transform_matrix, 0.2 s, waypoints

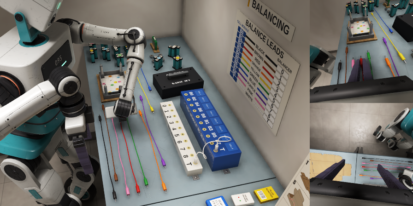R 379 -300 273, 8 3 -100, -42 91 0, 128. L 297 161 18, -34 62 -71, 88 48 0, 11. Base. Camera 730 -879 982, -19 75 -63, 97 25 0
right matrix: -0.902 -0.424 0.079 0.379 -0.423 0.906 0.034 -0.300 -0.086 -0.002 -0.996 0.273; gripper: 0.128
left matrix: -0.338 0.879 -0.336 0.297 0.620 0.477 0.624 0.161 0.708 0.003 -0.706 0.018; gripper: 0.011
base: 0.000 0.000 0.000

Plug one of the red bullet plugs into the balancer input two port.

right matrix: -0.902 -0.424 0.079 0.379 -0.423 0.906 0.034 -0.300 -0.087 -0.002 -0.996 0.273
left matrix: -0.338 0.879 -0.335 0.297 0.621 0.476 0.623 0.161 0.707 0.003 -0.707 0.020; gripper: 0.000
